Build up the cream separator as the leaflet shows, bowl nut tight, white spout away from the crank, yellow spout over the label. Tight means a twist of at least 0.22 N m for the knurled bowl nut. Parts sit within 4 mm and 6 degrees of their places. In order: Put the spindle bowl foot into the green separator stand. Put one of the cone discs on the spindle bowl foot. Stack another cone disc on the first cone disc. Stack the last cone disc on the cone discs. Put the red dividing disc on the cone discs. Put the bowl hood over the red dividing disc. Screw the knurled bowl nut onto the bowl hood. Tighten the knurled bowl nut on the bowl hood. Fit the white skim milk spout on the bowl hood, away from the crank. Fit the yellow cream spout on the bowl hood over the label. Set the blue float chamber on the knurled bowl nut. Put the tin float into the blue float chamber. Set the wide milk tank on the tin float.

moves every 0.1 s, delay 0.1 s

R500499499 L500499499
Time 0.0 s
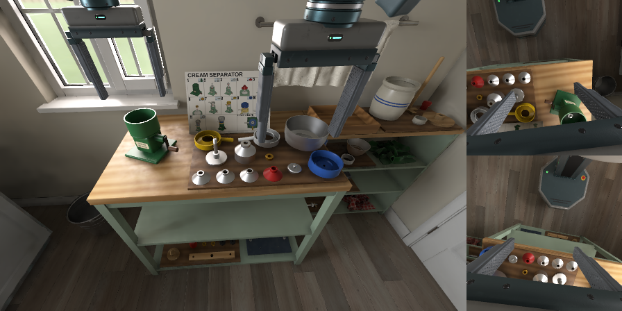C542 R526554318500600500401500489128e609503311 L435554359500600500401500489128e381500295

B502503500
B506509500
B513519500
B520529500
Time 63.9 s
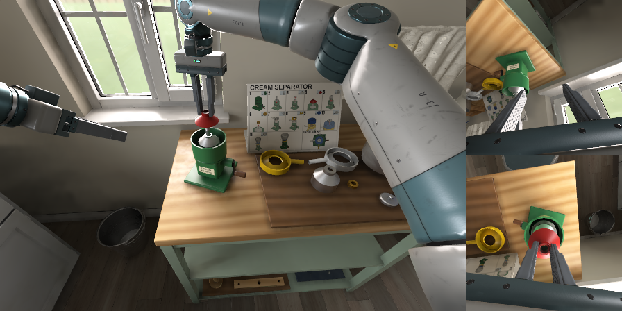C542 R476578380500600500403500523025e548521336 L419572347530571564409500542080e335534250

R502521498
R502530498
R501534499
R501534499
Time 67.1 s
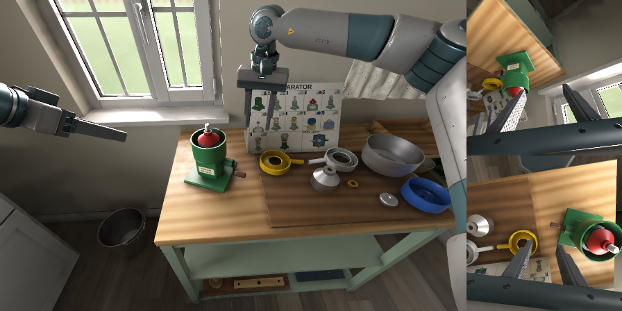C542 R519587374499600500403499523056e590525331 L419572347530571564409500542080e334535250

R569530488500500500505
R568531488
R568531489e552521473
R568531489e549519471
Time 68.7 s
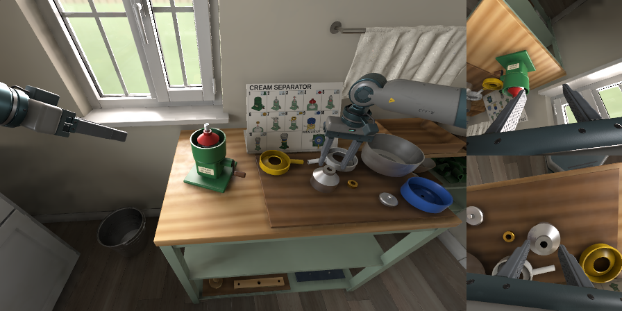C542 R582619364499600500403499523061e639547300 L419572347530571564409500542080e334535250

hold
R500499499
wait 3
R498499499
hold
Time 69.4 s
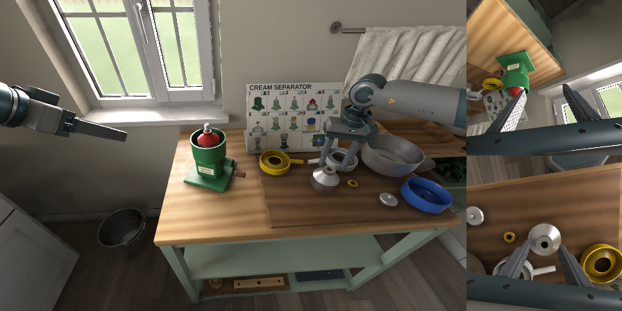C542 R583620364500600500403500523061e640547300 L419572347530571564409500542080e334535250

R498499499
hold
hold
hold
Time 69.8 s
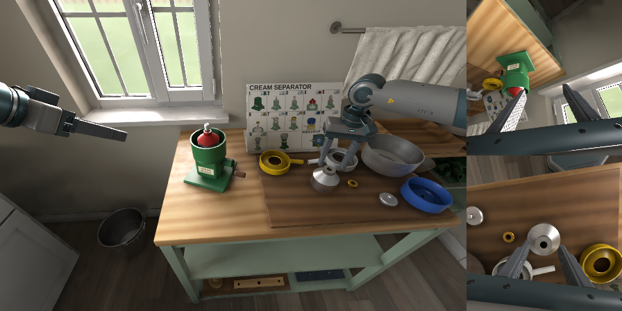C542 R582620364500600500403500523061e639547300 L419572347530571564409500542080e334535250

R501502500
R501505500
R501510500e498502503
R501515499e498503503
R500517499e497503504
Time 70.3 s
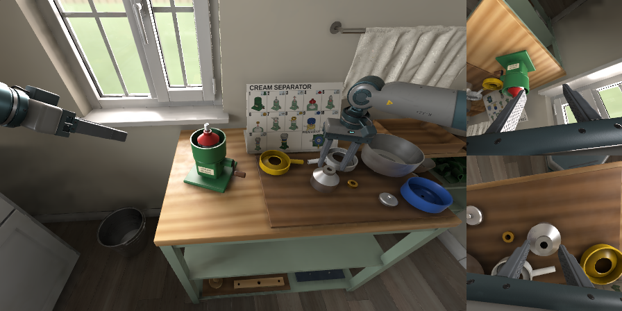C542 R582622364500600500403500523061e639548301 L419572347530571564409500542080e334535250

R500516498
R500510499
hold
hold
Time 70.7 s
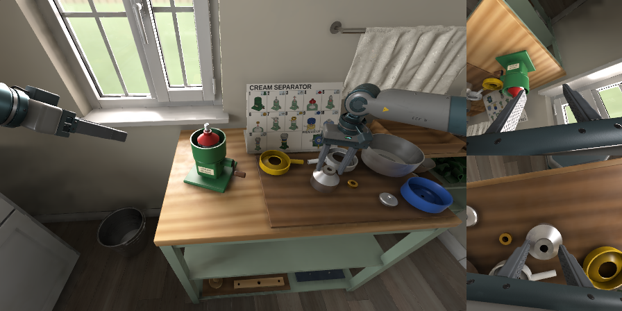C542 R582626364500600500403500523061e639548301 L419572347530571564409500542080e334535250

R500500499500500500460
R500499499500500500460
R500499499500500500460
R500499499500500500490
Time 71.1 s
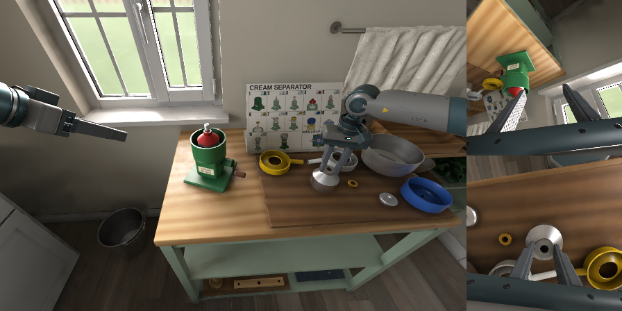C542 R582627364500600500403500523039e639549301 L419572347530571564409500542080e334535250

R500499499500500500490
R500499499500500500490
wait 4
R496490499
R490480500
R477467503
R464458504
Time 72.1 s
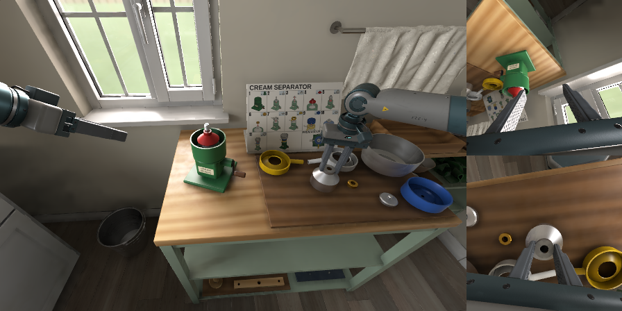C542 R582625364500600500403500523039e639548301 L419572347530571564409500542080e334534250

R453453506
R445451507
R441451507e461472533
R440451507e457471533
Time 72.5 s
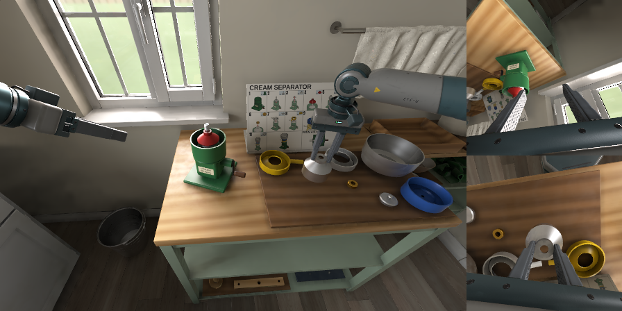C542 R570612366500600500403500523039e632542308 L419572347530571564409500542080e334534250

R439451508e455470531
R439452508e452471530
R438452508e450471528
R439452507
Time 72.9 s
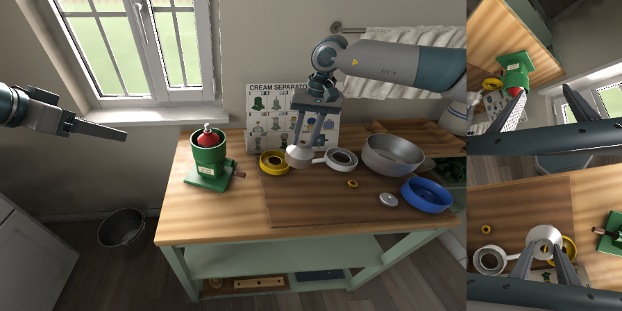C542 R551598369500600500403500523039e619533318 L419572347530571564409500542080e334534250

R439453507
R439452508
R439453508
R438453508
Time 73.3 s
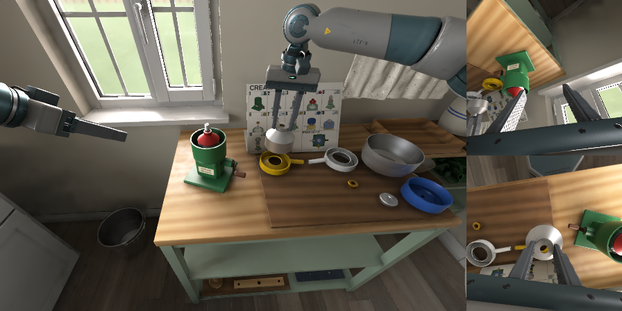C542 R533583372500600499403500523039e603525325 L419572347530571564409500542080e334534250

R436457507e435474514
R434462508e432476512
R431469508e428481511
R429477509e425487510
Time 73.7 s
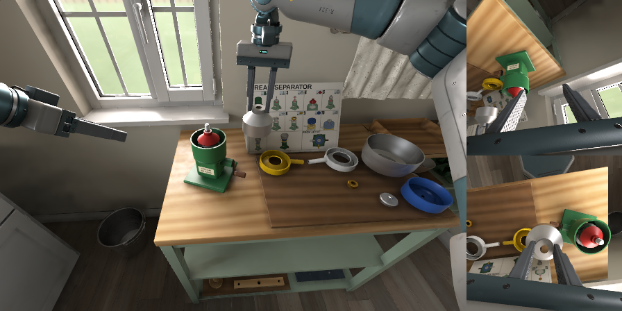C542 R513570375500600499403500523039e585517330 L419572347530571564409500542080e334534250

R429486509e424494508
R431493509e425499506
R438499508e433503503
R448503506
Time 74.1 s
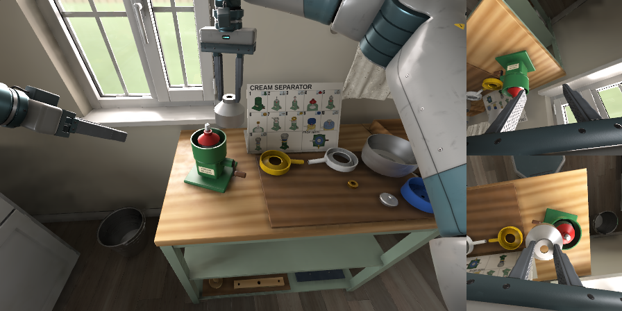C542 R492565378500600499403501523039e562513333 L419572347530571564409500542080e335534250

R462506504
R475508503
R487506501
hold
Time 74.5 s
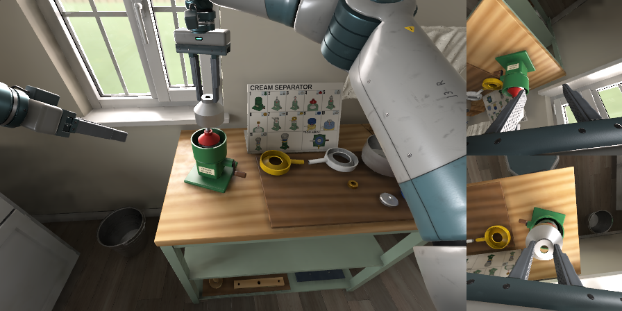C542 R477566380500600499403500523039e548515334 L419572347530571564409500542080e335534250

R499500499
hold
hold
hold
R501499499
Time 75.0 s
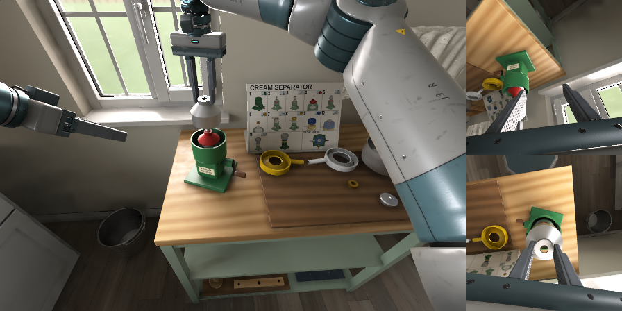C542 R476567380500600500403500523039e546515334 L419572347530571564409500542080e335534250

hold
R502500499
R502502498
R502507498
R502514498
R502522499
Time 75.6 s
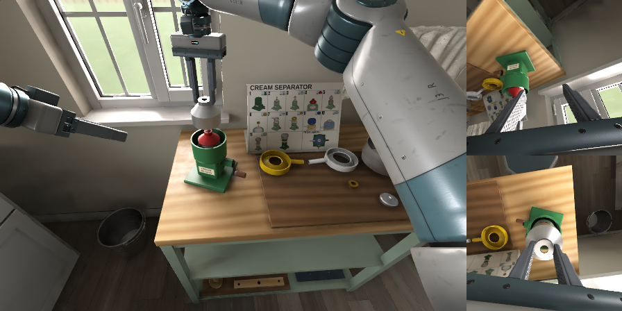C542 R476568380500600500403500523039e546516334 L419572347530571564409500542080e335534250

R501529499
R501533499
R502535499
R502535498
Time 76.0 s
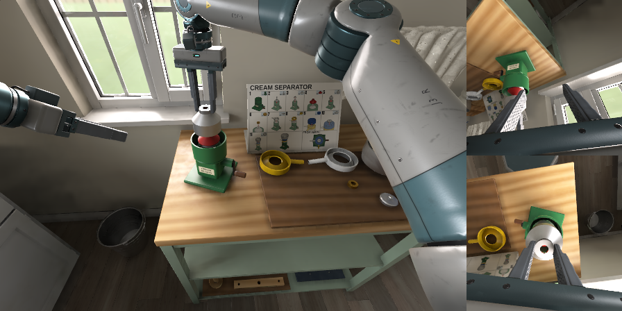C542 R476576380500600500403500523039e548520336 L419572347530571564409500542080e335534250

R502535498
R501532498
R501528498
R501522499
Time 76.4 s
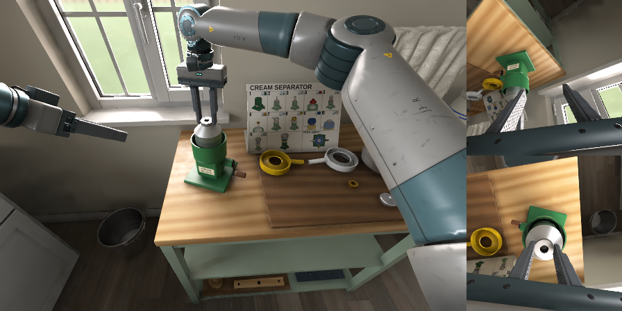C542 R476587380500600500403500523039e550525338 L419572347530571564409500542080e335534250

R501517499
R501511499
hold
hold
